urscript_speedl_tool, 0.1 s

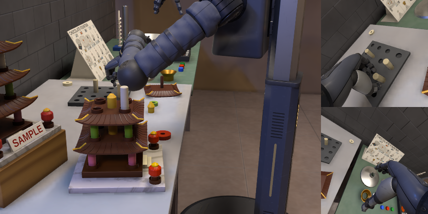R 36 224 1893, 0 100 0, -95 0 32, 96, tips 15 -12 123, 21 106 124, 4 106 125, -13 107 122, -28 104 102. L -163 472 1592, 4 100 6, 86 0 -51, 18, tips 15 -24 124, 15 -70 125, 7 -43 74, -10 -40 66, -21 -39 60. Base. Camera 540, 0 34 94, 100 0 0

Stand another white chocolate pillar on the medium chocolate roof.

speedl(in_tool([0.000, 0.000, 0.000, 0.00, 0.00, 0.00]), a=5) # right
rq_move(0) # right
set_thumb([0.000, 0.000, 0.000]) # right
set_index([0.000, 0.000, 0.000]) # right
set_middle([0.000, 0.000, 0.000]) # right
set_ring([0.000, 0.000, 0.000]) # right
set_little([0.000, 0.000, 0.000]) # right
speedl(in_tool([0.007, -0.002, 0.009, 0.00, 0.00, 0.00]), a=5) # left
rq_move(207) # left
set_thumb([0.000, 0.000, 0.000]) # left
set_index([0.000, 0.000, 0.000]) # left
set_middle([0.000, 0.000, 0.000]) # left
set_ring([0.000, 0.000, 0.000]) # left
set_little([0.000, 0.000, 0.000]) # left
set_base([0.000, 0.000, 0.00])
